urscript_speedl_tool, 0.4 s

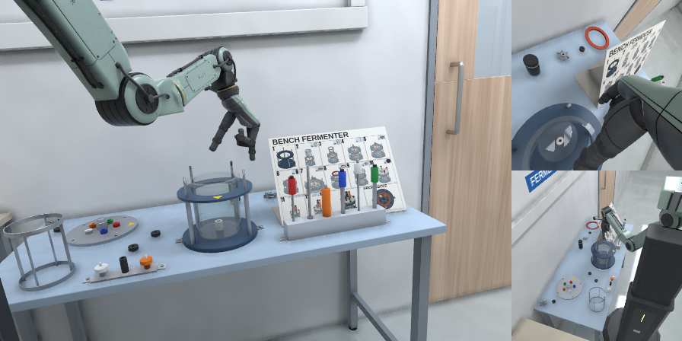R -81 184 991, -32 93 -19, 83 37 40, 79, tips 20 -11 148, 22 123 149, 7 52 97, -13 49 79. Base. Camera 439, -2 24 97, 100 8 0

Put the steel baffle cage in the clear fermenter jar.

speedl(in_tool([0.002, -0.012, 0.006, -0.01, -0.02, -0.05]), a=5)
rq_move(78)
set_thumb([0.000, 0.007, 0.001])
set_index([-0.001, -0.006, 0.001])
set_middle([0.001, 0.000, -0.005])
set_ring([0.000, 0.000, 0.000])
set_base([0.000, 0.000, 0.000])
